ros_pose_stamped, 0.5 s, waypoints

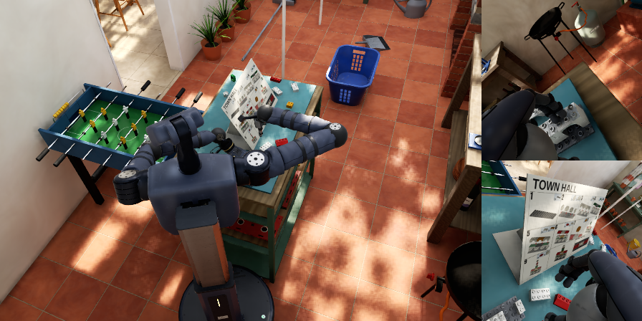R 480 -300 1114, 0 0 -100, 100 0 0, 44, tips 15 17 124, 24 77 126, 6 76 125, -10 40 66, -21 39 59. L 382 -189 953, 0 -1 -100, 51 86 -1, 57, tips 15 -11 125, 23 -83 125, 6 -83 126, -10 -40 66, -21 -39 60. Base. Camera -830 -119 2437, 65 -4 -76, -14 -99 -7
right_pose: {position: {x: 0.4797, y: -0.2997, z: 1.1136}, orientation: {x: 0.708, y: 0.706, z: 0.000, w: 0.001}}
right_gripper: {position: 0.0442}
right_thumb: {thumb_x: 0.0148, thumb_y: 0.0171, thumb_z: 0.1244}
right_index: {index_x: 0.0237, index_y: 0.0766, index_z: 0.1258}
right_middle: {middle_x: 0.0061, middle_y: 0.0760, middle_z: 0.1255}
right_ring: {ring_x: -0.0097, ring_y: 0.0403, ring_z: 0.0657}
right_little: {little_x: -0.0215, little_y: 0.0389, little_z: 0.0595}
left_pose: {position: {x: 0.3818, y: -0.1888, z: 0.9533}, orientation: {x: -0.264, y: -0.964, z: 0.007, w: 0.000}}
left_gripper: {position: 0.0572}
left_thumb: {thumb_x: 0.0151, thumb_y: -0.0108, thumb_z: 0.1247}
left_index: {index_x: 0.0234, index_y: -0.0831, index_z: 0.1250}
left_middle: {middle_x: 0.0063, middle_y: -0.0829, middle_z: 0.1259}
left_ring: {ring_x: -0.0097, ring_y: -0.0402, ring_z: 0.0661}
left_little: {little_x: -0.0215, little_y: -0.0389, little_z: 0.0596}
base: {forward: 0.0000, left: 0.0000, turn_left: 0.000}

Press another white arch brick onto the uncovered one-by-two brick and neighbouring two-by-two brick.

right_pose: {position: {x: 0.4801, y: -0.3001, z: 1.1138}, orientation: {x: 0.708, y: 0.706, z: 0.000, w: 0.001}}
right_gripper: {position: 0.0444}
right_thumb: {thumb_x: 0.0148, thumb_y: 0.0172, thumb_z: 0.1244}
right_middle: {middle_x: 0.0061, middle_y: 0.0758, middle_z: 0.1255}
right_ring: {ring_x: -0.0098, ring_y: 0.0404, ring_z: 0.0658}
right_little: {little_x: -0.0213, little_y: 0.0389, little_z: 0.0595}
left_pose: {position: {x: 0.3814, y: -0.1899, z: 0.9995}, orientation: {x: -0.264, y: -0.965, z: 0.000, w: -0.001}}
left_thumb: {thumb_x: 0.0152, thumb_y: -0.0109, thumb_z: 0.1248}
left_index: {index_x: 0.0232, index_y: -0.0830, index_z: 0.1257}
left_middle: {middle_x: 0.0064, middle_y: -0.0831, middle_z: 0.1253}
left_ring: {ring_x: -0.0097, ring_y: -0.0402, ring_z: 0.0662}
left_little: {little_x: -0.0211, little_y: -0.0390, little_z: 0.0601}
